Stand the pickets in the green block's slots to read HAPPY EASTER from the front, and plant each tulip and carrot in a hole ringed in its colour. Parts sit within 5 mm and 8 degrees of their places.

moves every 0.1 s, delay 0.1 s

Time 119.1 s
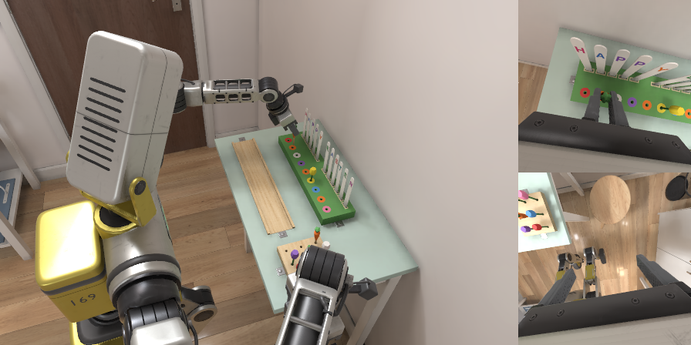C547 R526677317500600500536500407110e496626252 L537712502546588515529502404015e439666485

L500505500
L500505500499500501500
L500506500
L500506500
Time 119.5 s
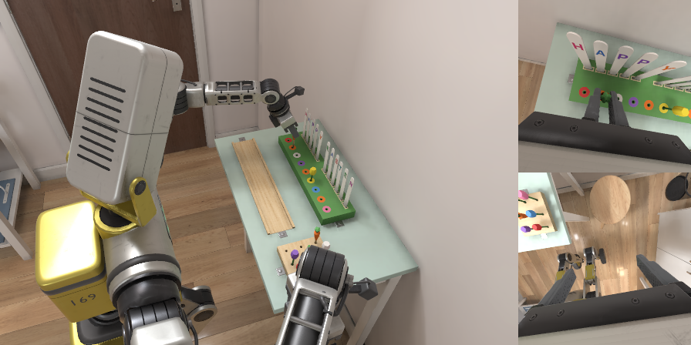C547 R526677317500600500536500407110e496626252 L537715502544589514529501404015e441666485

L500506500
L500506500
L500505500
L500505500
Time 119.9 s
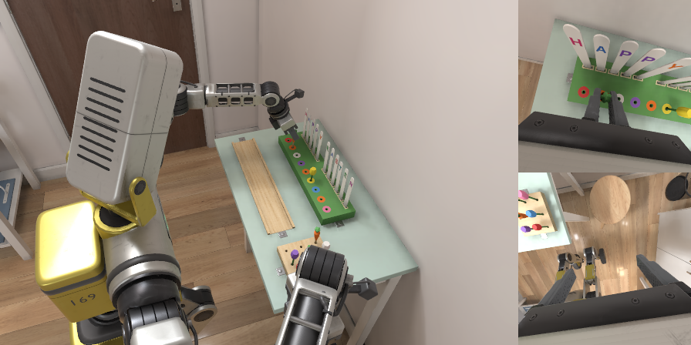C547 R526677317500600500536500407110e496626252 L537718502544589514529501404015e441667484

L500505500
L500506500
L500506500
L500505500
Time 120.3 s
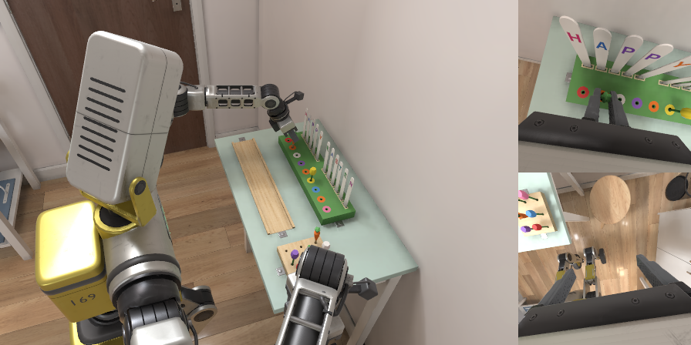C547 R526677317500600500536500407110e496626252 L537720502544589514529501404015e441668484

L500505500
L500504500
L500502500
L500501500
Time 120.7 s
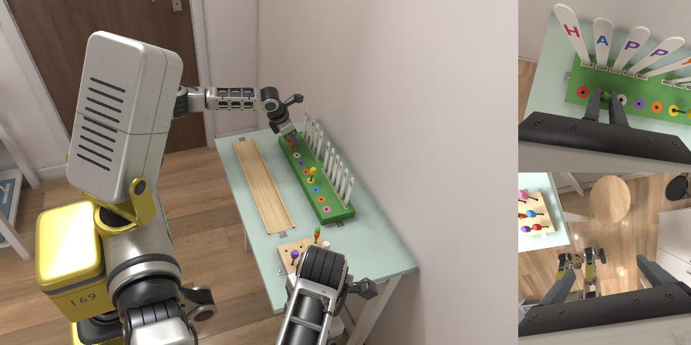C547 R526677317500600500536500407110e496626252 L537722502544589514529501404015e441669484

hold
hold
L500501500500500501512
hold
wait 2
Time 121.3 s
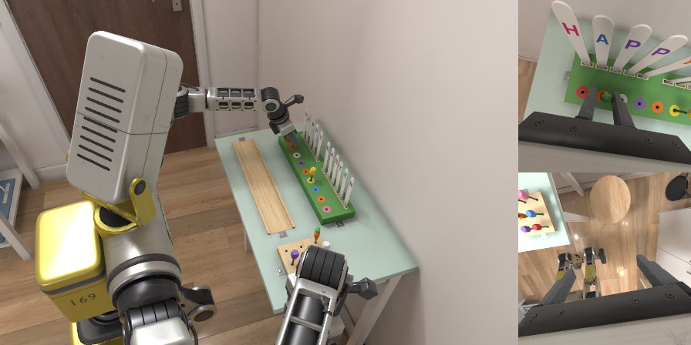C547 R526677317500600500536500407110e496626252 L537723502543589514529501404027e441669484

L499496498
L494485493
L491476483500500499500
L492476464e488489504
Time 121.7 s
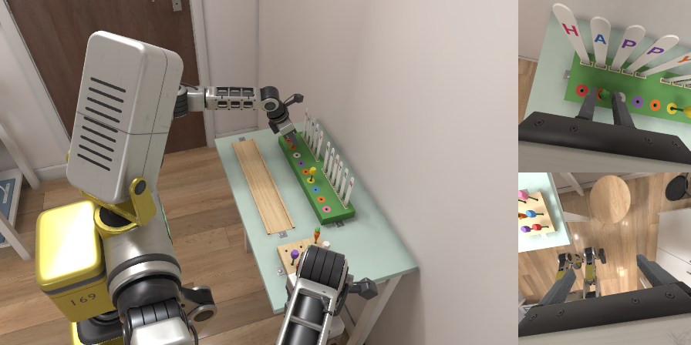C547 R526677317500600500536500407110e496626252 L535718499544589514529501404027e438667485

L497479446499500499500e496490502
L500486439500500499500e506496499
L503493437500500499500e513499497
L506496436
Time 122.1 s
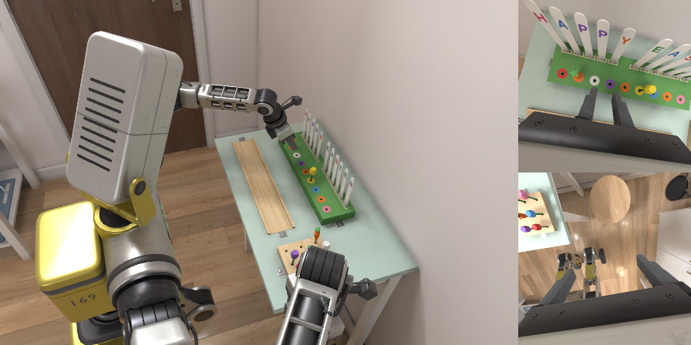C547 R526676317500600500536500407110e496626252 L533711480545588514529501404027e438665486

L508497436500500499500
L509499436
L508500436
L508501436500500499500e539503480
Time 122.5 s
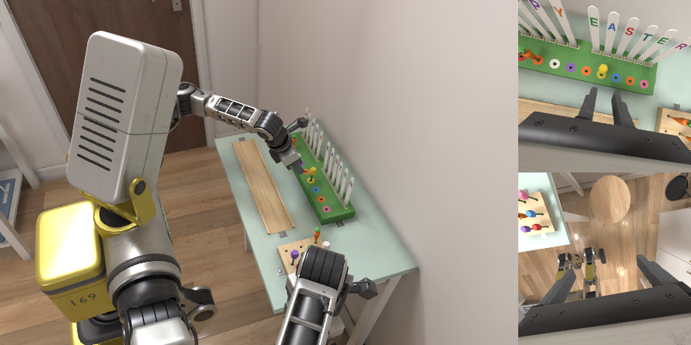C547 R526677317500600500536500407110e496626252 L537709451546587515530501404027e450666482

L509502436e541502475
L510502437e542502470
L509503440e539504467
L508503448e532504469
